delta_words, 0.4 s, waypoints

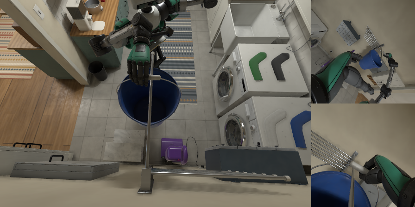R -48 466 266, -2 75 -66, -4 -66 -75, 0, tips 15 43 124, 20 53 125, 4 52 124, -12 49 122, -28 52 109. L 232 421 788, -85 12 -51, -52 -29 80, 96, tips 15 12 123, 21 -106 124, 4 -106 125, -13 -107 122, -28 -104 102. Camera 2107, -2 93 36, 100 2 0

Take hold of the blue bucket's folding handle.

R down 2 away 1t503510496i500492497m500500500l500500500 L away 1
